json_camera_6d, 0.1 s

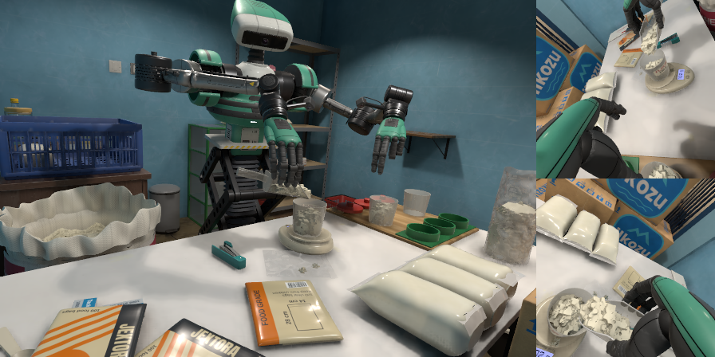R 42 -2 729, -6 97 22, 34 23 -91, 51, tips 17 12 125, 21 78 126, 4 77 126, -12 76 122, -27 75 109. L 313 -37 895, -7 97 23, 41 -19 89, 96, tips 15 12 123, 24 -106 124, 6 -106 126, -10 -40 66, -21 -39 60. Base. Camera 1083, 7 -97 -22
{"right": {"position": [0.042, -0.002, 0.729], "rotation": [0.940, -0.021, 0.342, 0.337, 0.229, -0.913], "gripper": 0.051, "thumb": [0.017, 0.012, 0.125], "index": [0.021, 0.078, 0.126], "middle": [0.004, 0.077, 0.126], "ring": [-0.012, 0.076, 0.122], "little": [-0.027, 0.075, 0.109]}, "left": {"position": [0.313, -0.037, 0.895], "rotation": [-0.910, -0.156, 0.384, 0.409, -0.187, 0.893], "gripper": 0.096, "thumb": [0.015, 0.012, 0.123], "index": [0.024, -0.106, 0.124], "middle": [0.006, -0.106, 0.126], "ring": [-0.010, -0.040, 0.066], "little": [-0.021, -0.039, 0.060]}, "base": [0.000, 0.000, 0.000]}

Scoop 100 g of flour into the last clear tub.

{"right": {"position": [0.038, -0.007, 0.728], "rotation": [0.940, -0.025, 0.342, 0.338, 0.227, -0.913], "gripper": 0.036, "thumb": [0.020, 0.069, 0.102], "index": [0.020, 0.046, 0.116], "middle": [0.004, 0.059, 0.120], "ring": [-0.012, 0.069, 0.121], "little": [-0.027, 0.072, 0.109]}, "left": {"position": [0.311, -0.038, 0.895], "rotation": [-0.910, -0.154, 0.385, 0.410, -0.187, 0.893], "gripper": 0.096, "thumb": [0.015, 0.013, 0.122], "index": [0.024, -0.106, 0.124], "middle": [0.006, -0.107, 0.125], "ring": [-0.010, -0.040, 0.066], "little": [-0.021, -0.039, 0.060]}, "base": [0.000, 0.000, 0.000]}
